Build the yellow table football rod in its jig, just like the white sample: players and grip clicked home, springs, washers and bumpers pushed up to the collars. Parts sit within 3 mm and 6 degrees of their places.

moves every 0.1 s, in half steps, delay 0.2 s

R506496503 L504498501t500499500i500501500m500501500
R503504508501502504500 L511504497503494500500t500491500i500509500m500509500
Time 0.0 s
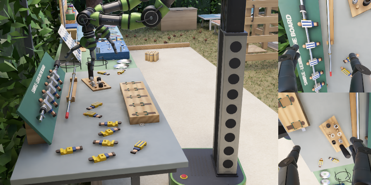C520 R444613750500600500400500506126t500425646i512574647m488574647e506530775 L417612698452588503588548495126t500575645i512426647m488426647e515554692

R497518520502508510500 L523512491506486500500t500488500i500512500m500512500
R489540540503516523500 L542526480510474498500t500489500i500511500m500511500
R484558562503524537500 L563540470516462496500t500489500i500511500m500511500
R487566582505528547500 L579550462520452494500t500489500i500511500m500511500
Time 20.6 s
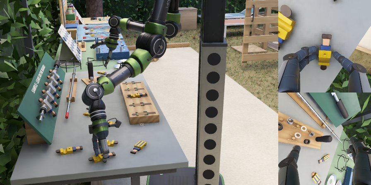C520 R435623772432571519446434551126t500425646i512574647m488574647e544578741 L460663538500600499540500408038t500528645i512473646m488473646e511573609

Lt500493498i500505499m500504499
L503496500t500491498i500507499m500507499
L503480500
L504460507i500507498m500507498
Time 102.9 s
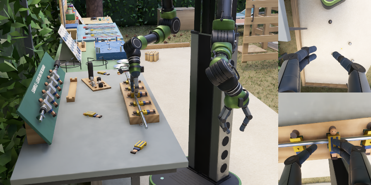C520 R491647670500600501486499599039t500472646i512527645m488527645e542576753 L585639540500600500599500513041t500530646i512471647m488471646e589574620

R496482501i500500503m500499503
R473460488496508499500
R445444471497518500500t500496500i500505501m500504501
R409450450499530501500i500504499m500504499
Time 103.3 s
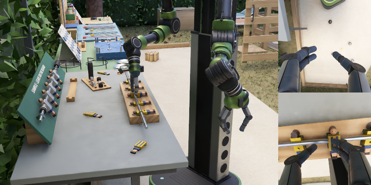C520 R491646670500600501486499599039t500472646i512527648m488527648e542576753 L585639540500600500599500514041t500530646i512471647m488471646e589574620

R383472436500538500500
R363496425500544500500i500501499
R355512420500546500500i500500499
R353522418500546500500m500500499
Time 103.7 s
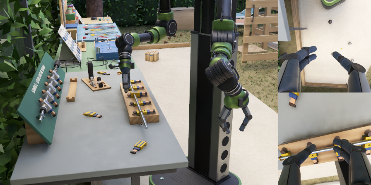C520 R477639662500600500502500600046t500468646i512531647m488531647e537578745 L585639540500600500599500514041t500530646i512471647m488471646e589574621

R356526421499546501500
R363530425499544501500
R376536435497540503500
R408544452499530504500
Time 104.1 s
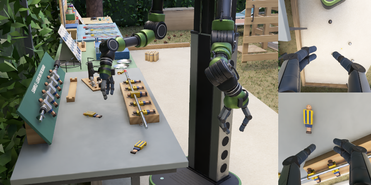C520 R454643649501600500527499596046t500468646i512531647m488531646e521578729 L585639540500600500599500513041t500530646i512471647m488471646e589574621

R440552470500520503500
R470548485
R487538496499506501500
R497524500
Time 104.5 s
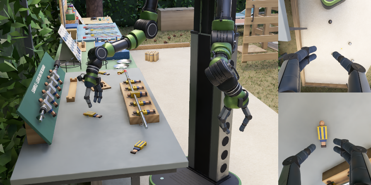C520 R439650641501600500542499591046t500468646i512531647m488531646e508574716 L585639540500600500599500513041t500530646i512471647m488471646e589574621

hold
hold
hold
hold
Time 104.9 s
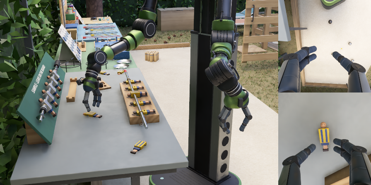C520 R438654640500600500544500590046t500468646i512531647m488531646e505573714 L585639540500600500599500514041t500530646i512471647m488471646e589574621

R503514503
R503528503
R503538503
R501540501
R501534501
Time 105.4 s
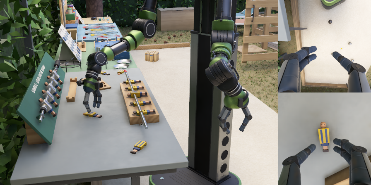C520 R439656640500600500544500590046t500468646i512531647m488531646e505573714 L585639540500600500599500513041t500530646i512471647m488471646e589574621

R501528501
R501518501
hold
R500504503
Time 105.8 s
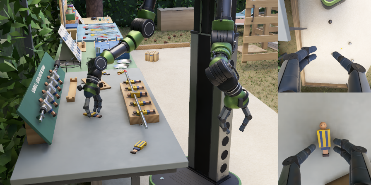C520 R439662640500600500544500590046t500468646i512531647m488531646e503572712 L585639540500600500599500513041t500530646i512471647m488471646e589574621

hold
hold
hold
hold
Rt500505499i500496500m500496500
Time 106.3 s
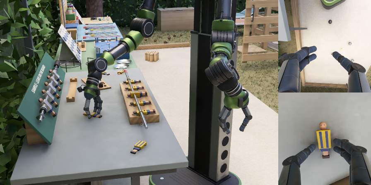C520 R439663640500600500544500590046t500468646i512531646m488531646e503571711 L585639540500600500599500514041t500530646i512471647m488471646e589574621

Rt500513499i500488500m500488500
Rt500512500
Rt500502500i500498500m500499500
Rt500503499i500497499m500498499
Rt500507497i500494498m500496498
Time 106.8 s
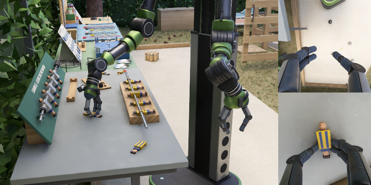C520 R439663640500600500544500590028t500477646i512523647m488522647e503571711 L585639540500600500599500513041t500530646i512471647m488471646e589574621

R501496501m500494498
R501482501t500507498i500493498
R506462500500498500500m500495499
R524436493500492500500
R552418484500486497500
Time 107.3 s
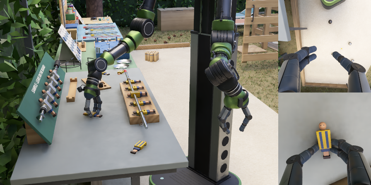C520 R439663640500600500544500590027t500479644i512523646m488521646e503572711 L585639540500600500599500513041t500530646i512471647m488471646e589574621

R583410472500476497500
R607412465499470496500
R623418460499464496500
R632424459499462496500
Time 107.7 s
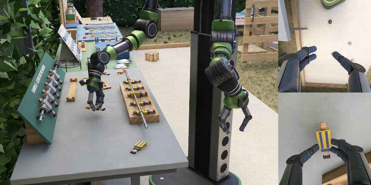C520 R445652638501600500538500593027t500479644i512523646m488521646e509574715 L585639540500600500599500514041t500530646i512471647m488471646e589574621

R640436457499460496500
R645450457500460497500
R651470460500460500500
R651486463500460503500
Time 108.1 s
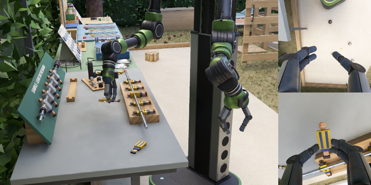C520 R462641632502600499522500598027t500479644i512523646m488521646e516576719 L585639540500600500599500514041t500530646i512471647m488471646e589574621

R645506466500462503500
R631520472500466503500
R599534479499476501500
R565544488500486500500
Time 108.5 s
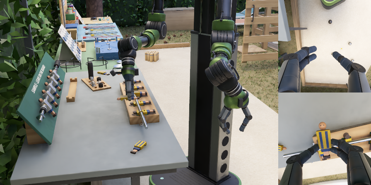C520 R488637624501600500497500600027t500479644i512523646m488521646e522577721 L585639540500600500599500513041t500530646i512471647m488471646e589574621

R535544495500492500500
R518534498
R508520500
R504510501
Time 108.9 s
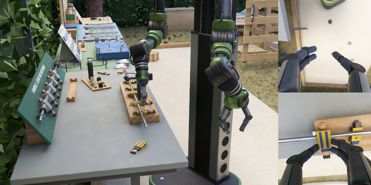C520 R501643621500600501487499599027t500479644i512523646m488521646e524577721 L585639540500600500599500513041t500530646i512471647m488471646e589574621

hold
hold
hold
R504506501500504497500
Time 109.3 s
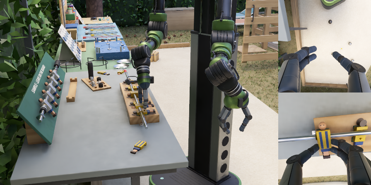C520 R502645621500600501486499599027t500479644i512523646m488521646e524577721 L585639540500600500599500513041t500530646i512471647m488471646e589574621

R507512499503506494500
R508516500503506494500
R507514499
R504514501
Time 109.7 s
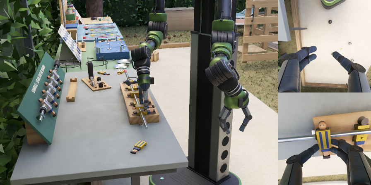C520 R503647621501600501488499599027t500479644i512523646m488521646e524577720 L585639540500600500599500514041t500530646i512471647m488471646e589574621

R503512503
R500510503
R500508503
hold
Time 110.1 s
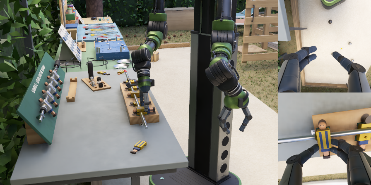C520 R503649621502600502489498599027t500479644i512523646m488521646e523577719 L585639540500600500599500513041t500530646i512471647m488471646e589574621

hold
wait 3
Rt500503499i500497499m500497499
Rt500501500i500500501m500499500
Rt500498500i500502500m500502500
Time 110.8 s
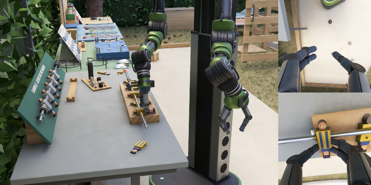C520 R503650621502600502489498599027t500479644i512523646m488521646e523577719 L585639540500600500599500513041t500530646i512471647m488471646e589574621

Rt500497500i500503500m500503500
Rt500497500m500503500
R500500503
Rt500498500m500502500
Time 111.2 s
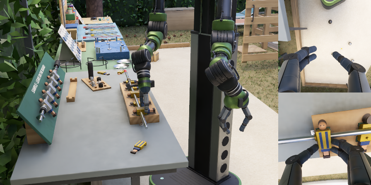C520 R503650621502600502489498599031t500476645i512525646m488523646e523577719 L585639540500600500599500514041t500530646i512471647m488471646e589574621

Rt500498500m500502500
R501494501
R500482503t500498501
R499474496m500501501
R491472486499498501500
R484476473497498503500
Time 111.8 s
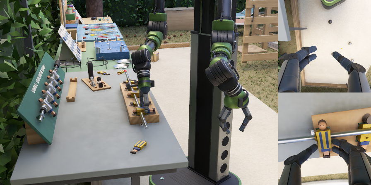C520 R503649621502600502489498599036t500473645i512527646m488526646e523577719 L585639540500600500599500514041t500530646i512471647m488471646e589574621

R478482462496496504500
R480494463496496504500
R486504475
R493512487
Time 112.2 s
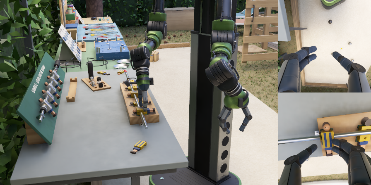C520 R502646618501600501488499599038t500472646i512527646m488527647e522576716 L585639540500600500599500514041t500530646i512471647m488471646e589574621

R497516497
R500520503
R500524503m500499500
R500524503i500500501
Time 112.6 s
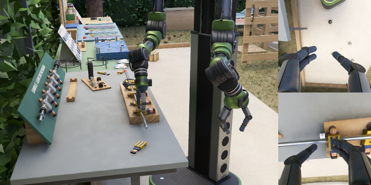C520 R500646613500600500486500599039t500472646i512527646m488528647e521575713 L585639540500600500599500513041t500530646i512471647m488471646e589574621

hold
hold
R499522504i500500502
Rm500498502
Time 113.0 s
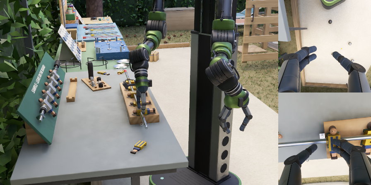C520 R500647613500600501487499599039t500472646i512527646m488528646e521575711 L585639540500600500599500513041t500530646i512471647m488471646e589574620

Rm500497502
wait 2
R500506506m500496502
R497488509
R486464523496504499500i500500502
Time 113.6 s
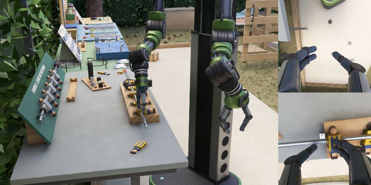C520 R500647613500600501487499599039t500472646i512527646m488528646e521575711 L585639540500600500599500514041t500530646i512471647m488471646e589574620

R471446541496512499500t500496500i500504501m500502501
R451446575496522499500i500504499m500504499
R435464604499530499500m500505499
R422482622499534499500
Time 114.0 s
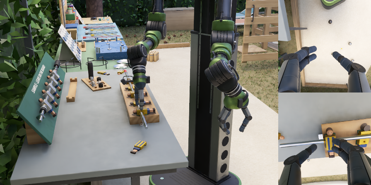C520 R498643615500600500488500599039t500471646i512528648m488526648e522576715 L585639539500600500599500514041t500530646i512471647m488471646e589574620

R415494627500538500500
R414498628500540500500
R415500627501540501500
R421500621501538501500
